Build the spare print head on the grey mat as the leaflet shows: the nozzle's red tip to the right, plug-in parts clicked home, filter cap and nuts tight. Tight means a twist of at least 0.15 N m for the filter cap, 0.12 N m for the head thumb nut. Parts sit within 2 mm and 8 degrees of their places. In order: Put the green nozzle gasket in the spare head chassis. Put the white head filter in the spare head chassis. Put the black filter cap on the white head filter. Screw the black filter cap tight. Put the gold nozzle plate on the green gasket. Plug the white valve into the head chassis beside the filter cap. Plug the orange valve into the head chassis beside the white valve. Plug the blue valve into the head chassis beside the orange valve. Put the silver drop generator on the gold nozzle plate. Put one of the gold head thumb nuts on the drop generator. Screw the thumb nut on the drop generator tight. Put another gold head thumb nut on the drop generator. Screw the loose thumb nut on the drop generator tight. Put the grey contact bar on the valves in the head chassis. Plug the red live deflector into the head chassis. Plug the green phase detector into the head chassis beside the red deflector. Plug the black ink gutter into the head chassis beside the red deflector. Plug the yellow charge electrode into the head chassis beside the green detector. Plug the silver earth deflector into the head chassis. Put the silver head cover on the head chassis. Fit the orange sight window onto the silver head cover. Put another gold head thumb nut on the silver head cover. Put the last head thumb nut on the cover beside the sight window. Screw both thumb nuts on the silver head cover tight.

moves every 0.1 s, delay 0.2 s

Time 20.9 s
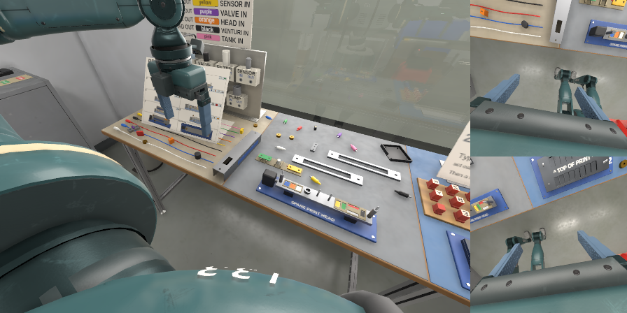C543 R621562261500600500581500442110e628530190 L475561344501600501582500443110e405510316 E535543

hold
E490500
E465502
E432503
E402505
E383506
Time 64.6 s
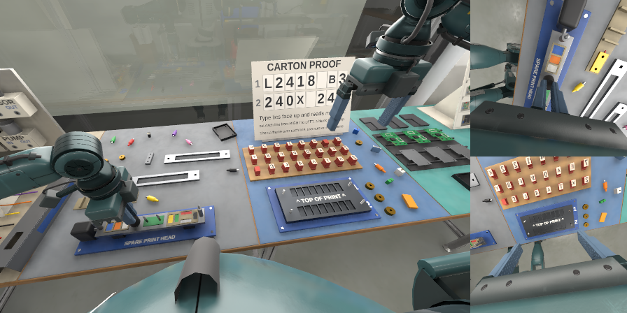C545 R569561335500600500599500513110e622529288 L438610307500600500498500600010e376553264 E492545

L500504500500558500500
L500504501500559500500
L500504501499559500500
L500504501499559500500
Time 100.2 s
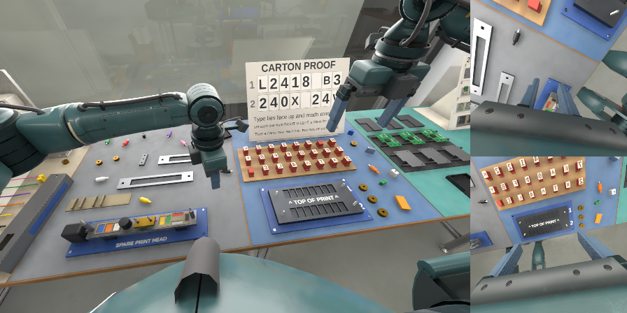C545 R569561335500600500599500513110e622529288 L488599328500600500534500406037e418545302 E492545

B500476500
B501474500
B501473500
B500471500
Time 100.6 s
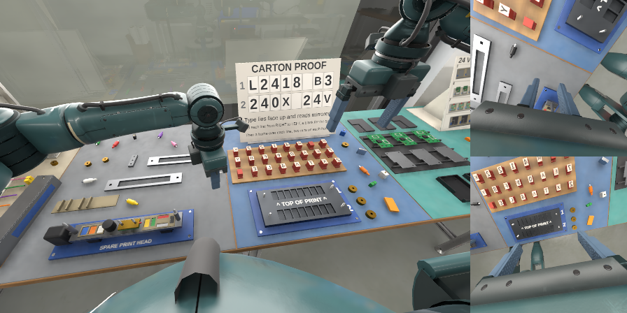C545 R569561335500600500599500513110e621529287 L488599328500600500534500406037e416545302 E492545

B500469500
B501467500
B501466500
B501464500
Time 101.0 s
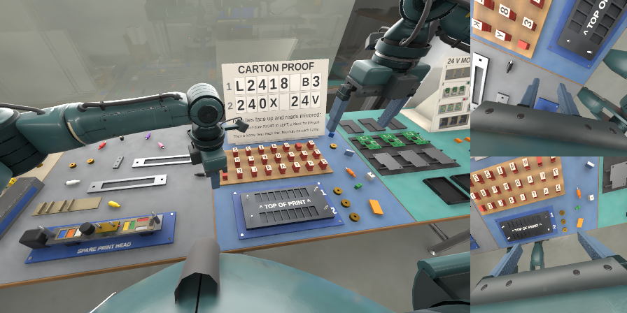C545 R569561335500600500599500513110e622529288 L488599328500600500534500406037e418545302 E492545

B500463500
B500462500
B501462500
B501462500
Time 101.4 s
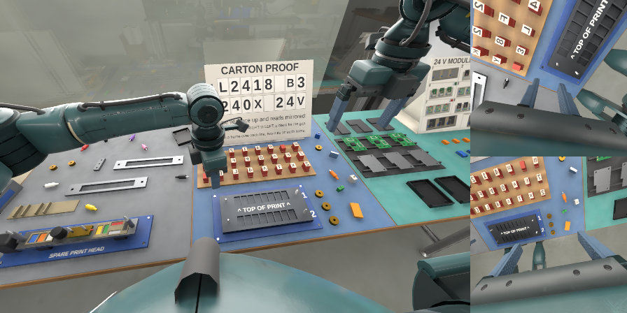C545 R569561335500600500599500513110e620529287 L488599328500600500534500406037e416545302 E492545

B501462500
B501461501
B501461501
B500462500
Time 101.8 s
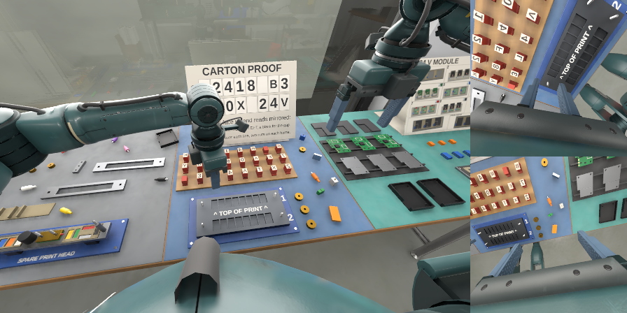C545 R569561335500600500599500513110e622529288 L488599328500600500534500406037e418545302 E492545

B500462499
B501463500
B501464500
B501464500
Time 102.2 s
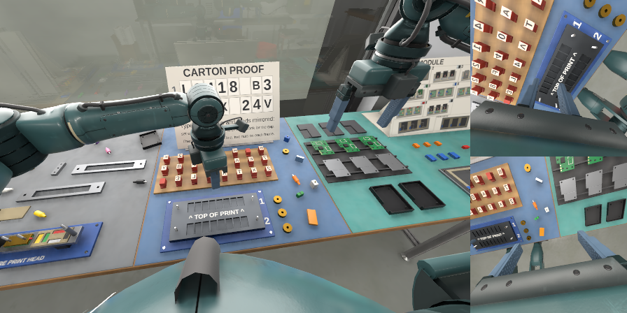C545 R569561335500600500599500513110e620529287 L488599328500600500534500406037e416545302 E492545

B501466500
B501468500
B500469500
B500470500
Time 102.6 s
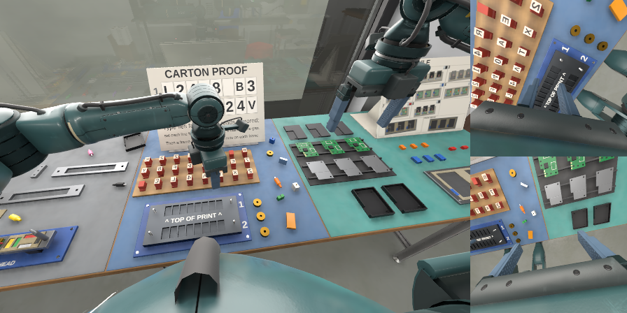C545 R569561335500600500599500513110e622529288 L488599328500600500534500406037e418545302 E492545

B500472500
B501474500
B501477500
B500479500
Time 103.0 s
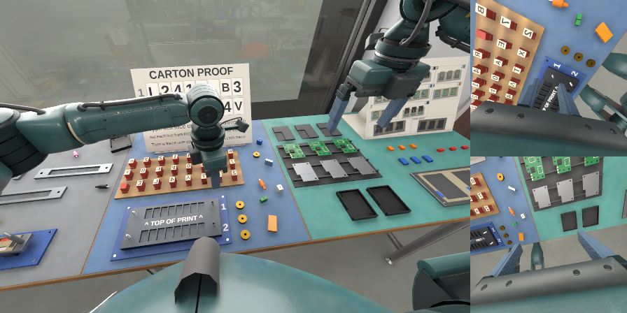C545 R569561335500600500599500513110e622529288 L488599328500600500534500406037e418545302 E492545

B500481500
B500483500
B501486500
B501489500
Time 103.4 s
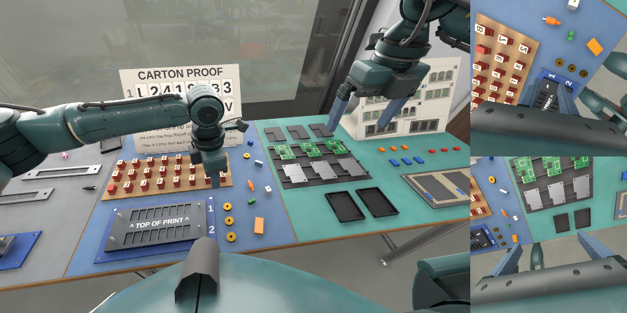C545 R569561335500600500599500513110e621529288 L488599328500600500534500406037e417545302 E492545

B500492500
B500494500
hold
hold
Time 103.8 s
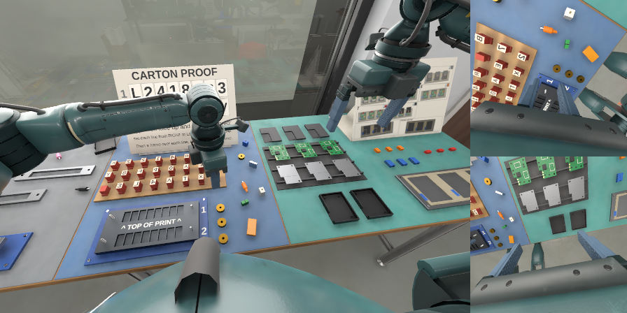C545 R569561335500600500599500513110e622529288 L488599328500600500534500406037e418545302 E492545

hold
hold
hold
R490509511501511503493
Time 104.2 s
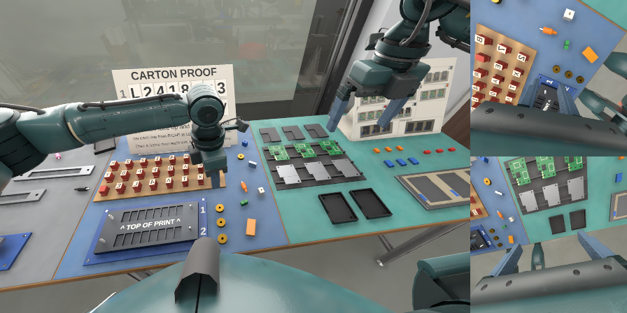C545 R569561335500600500599500513110e622529288 L488599328500600500534500406037e418545302 E492545

R479519522501523506480
R471528532500533508500
R464533539500541511479 L503501501
R461536542499544512500 L516505504
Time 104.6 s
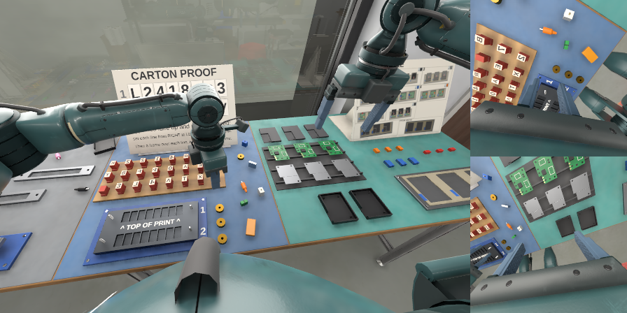C545 R561569344492600502598508482090e618531293 L488599328500600500534500406037e418545302 E492545

R461537543498545513484e478510524 L532510508
R461537544496545514500e475510524 L549515512
R460536543494544515484 L559517514500499500500
R460535543492543516500 L558518513
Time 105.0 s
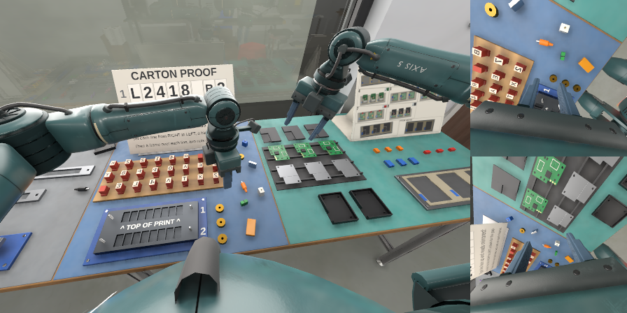C545 R541586365475596509554521419061e608535305 L505604332500600499534499406037e431547306 E492545

R460535543491543516484 L550518511
R462533541489540516500 L531518508e534507496
R465531538489536516491 L513518504e515505497
R473527530491529513500 L504513502
